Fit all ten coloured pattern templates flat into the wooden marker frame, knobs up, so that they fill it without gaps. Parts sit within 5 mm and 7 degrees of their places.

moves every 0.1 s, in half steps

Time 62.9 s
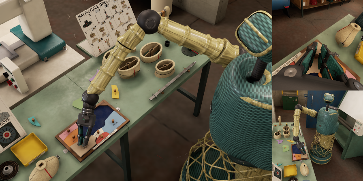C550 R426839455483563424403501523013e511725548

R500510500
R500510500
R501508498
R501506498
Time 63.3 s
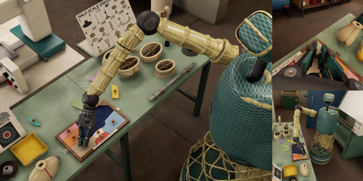C550 R426842455483563424403501523013e510727548

R501508498
R501510498
R500500500
hold
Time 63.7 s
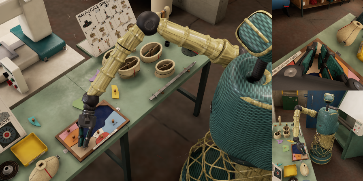C550 R426842455483562424403501523013e510728548

hold
R501500498
hold
hold
R501498498500500500540
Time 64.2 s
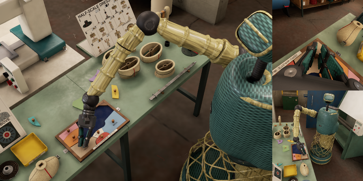C550 R426842455483563424403501523013e510727548

R501498498500500500540
R501496498500500500540
R500494500500500500540
R500488500500500500540
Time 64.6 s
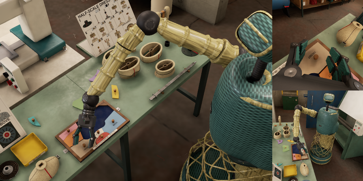C550 R426841455483562424403501523080e510727548

R500482500500500500540
R500470500500500500520
R497462501
R487464507500504500500
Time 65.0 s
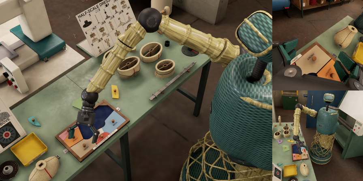C550 R425834455482562424403501523112e512723547

R470476514500508500500
R442490531498516499500
R417498545498522499500
R400502555499526502500
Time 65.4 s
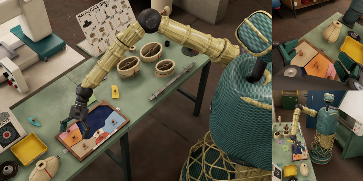C550 R411832463473562426406502535112e512723547

R390502559499530502500
R386502561499532502500
R387502559499532502500
R388500562499532502500
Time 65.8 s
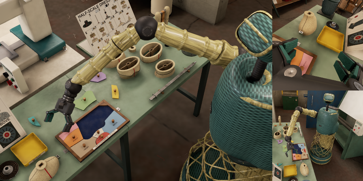C550 R387832476457561434417502555112e508732544

R388500562499532502500
R386500561499532502500
R387502559499532502500
R395508557500530504500
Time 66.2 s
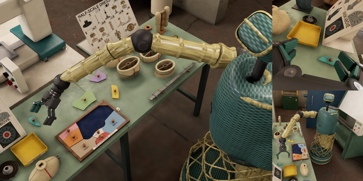C550 R362833490444561444431503572112e503745536

R408516550500528504500
R432526537501522503500
R458532521501514503500
R481528511
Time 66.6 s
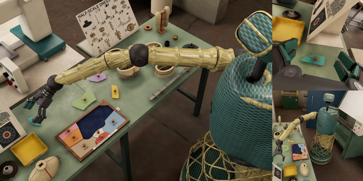C550 R350838497437561452440502580112e499763531

R495520502
hold
hold
hold
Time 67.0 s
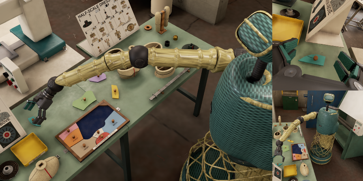C550 R349840497436560452441501581112e499766531

hold
R499512502500502500460
R501522503499502502460
R501520503499502502460
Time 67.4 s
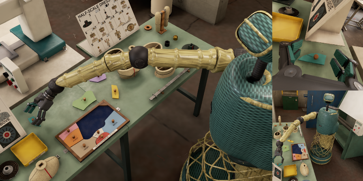C550 R349843498435560453442501581081e499767531

R499510502500500500460
R500502500500500500460
R501500498500500500460
R500498500500500500463
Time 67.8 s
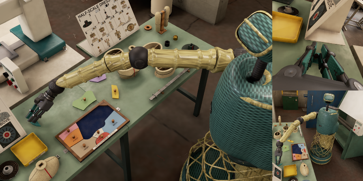C550 R349844498435560453442501581014e499768531

hold
hold
hold
R513488502500504500500
R530476504500510500500
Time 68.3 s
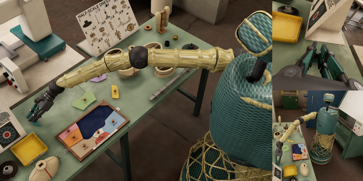C550 R350843498435560453443501582013e499765532

R547458508500518500500
R563450509501522498500
R575452511501526498500
R589464514501530498500
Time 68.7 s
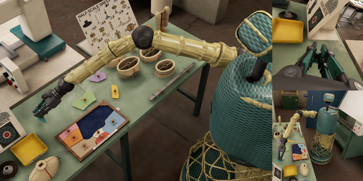C550 R363834500427559465457501590013e505739542

R602476516501534498500e539434614
R609486515499538497500e536464615
R613492512498538499500e531476590
R614496510500538500500e527474556
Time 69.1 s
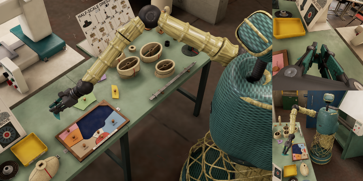C550 R387830502421560486483501599013e513729566

R613498512501540498500
R614502515501542498500
R614504515501542498500
R614502515500542500500
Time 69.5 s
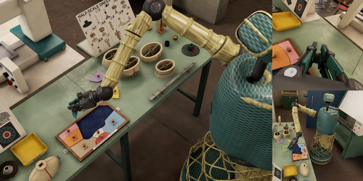C550 R412830504421560509513501599013e518722571

R614502515501542498500e509466473
R614508515501544498500e504470466
R612518514501544498500e497484465
R605530513503540499500
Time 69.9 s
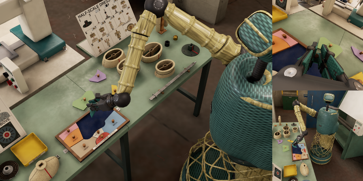C550 R437831507427560533542501591013e520716566

R593536511503534499500
R566530507500526500500
R538520504500516500500
R516512504501510498500
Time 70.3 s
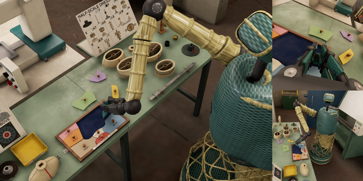C550 R453837509435560546558500582013e518718562

hold
hold
hold
hold
hold
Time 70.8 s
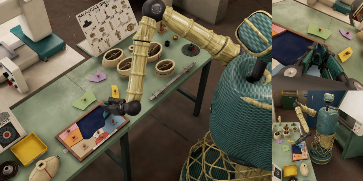C550 R453837509436560548559500580013e517718561

R500504500
R500508500499498502500
R499510502
R499510502497500501500
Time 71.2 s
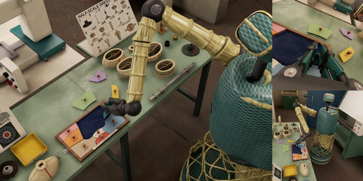C550 R453839510435560547559501581013e517719561

R498510499497500501500
R498510499
R500510500
R503510499
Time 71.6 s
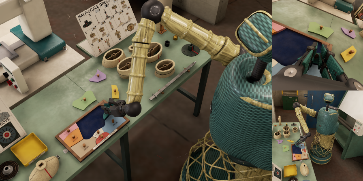C550 R453842510435560546559502581013e516721562

R505510498
R507508499
R504506500
R503508499
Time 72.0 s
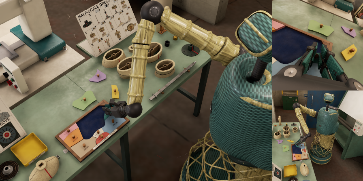C550 R454843509435560546559501581013e515722561

R501510498
R500500500
hold
hold
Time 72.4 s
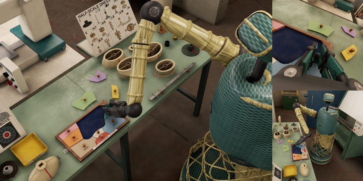C550 R454843510435560546559501581013e515722561

hold
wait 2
R501498498500500500540
R501498498500500500540
R500496500500500500540
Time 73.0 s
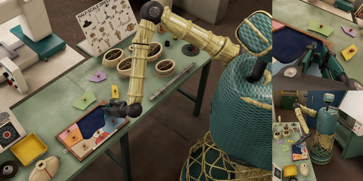C550 R454843509435560546559501581027e515722561

R500492500500500500540
R500480500500500500528
R501466503
R504460511500494500500
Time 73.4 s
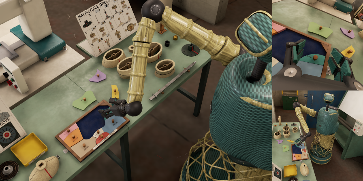C550 R454839510435560546559501581079e517719562

R503460524500486500500
R505476547500474500500
R508492569499462497500
R512500582499454497500
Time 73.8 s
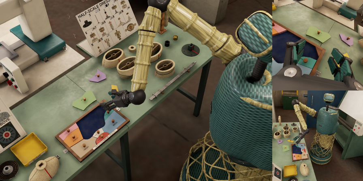C550 R455834519428561533543501590079e526713578

R514500588499448497500
R517500591499446497500e598500644
R517502591499448497500
R518506585501452498500
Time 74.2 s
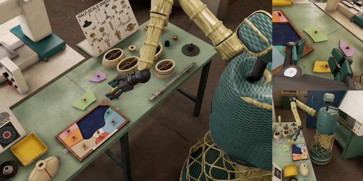C550 R459834538422562503505501600079e546713608

R515516577501456498500
R511526555501468498500
R505534534501480498500
R502530514
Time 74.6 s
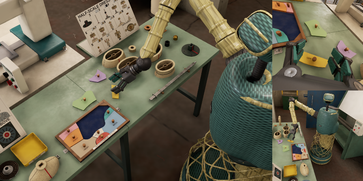C550 R461839550424563484480501598080e560720625

R503520504
R500508500500500500500
hold
hold
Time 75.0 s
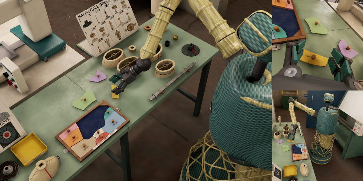C550 R461841550424563483479501598080e560723627

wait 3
R501500498
hold
hold
R499498497
hold
R501502498500500500460
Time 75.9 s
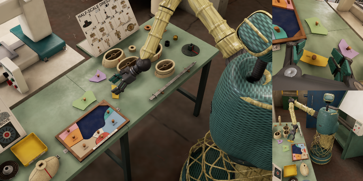C550 R461841550424563483479501598080e559723626

R502512496498498499460
R502520492496498498460
R501516494498498499460
R499504497500500500460
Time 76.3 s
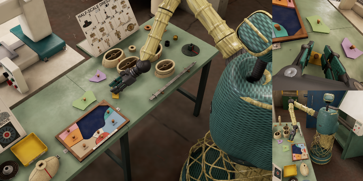C550 R462845549425564482478502598025e558726627

hold
hold
hold
hold
hold
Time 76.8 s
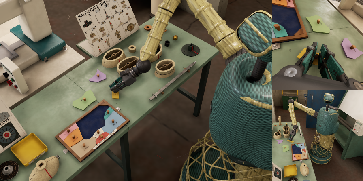C550 R461844549425564482479502598013e558726627

R493488487500504500500
R482474473500512500500
R463454450500524500500e446440417
R448442429500532500500e430430386
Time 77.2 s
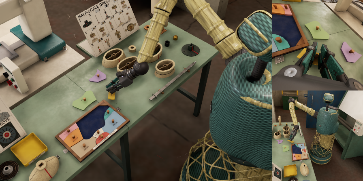C550 R456837542423563491491503600013e552720619

R440450414503538499500e418448374
R439466409501542498500e410468363
R434484408501544498500e408482350
R433494406500546500500e412498346
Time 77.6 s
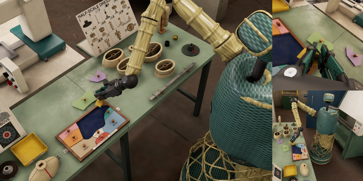C550 R441831523425565515522502598013e534711590

R434500404502546501500
R436502405502544501500
R440514411500542500500
R447528419500538500500
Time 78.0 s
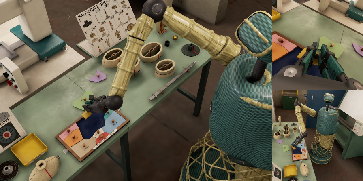C550 R427833504435565539552501585013e518717559

R461534440500528500500
R477532461500518500500
R488520483
hold
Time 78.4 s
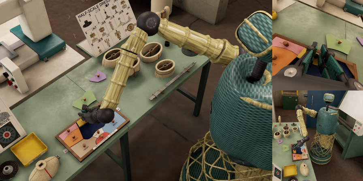C550 R422839497440565547562501579013e510726545

hold
hold
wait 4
R501500503
R498500508502502501500
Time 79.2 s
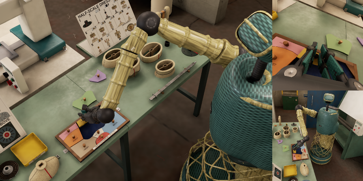C550 R422839497439565546561501579013e510726545

R497500510
R497502505
R500504500
R501508498
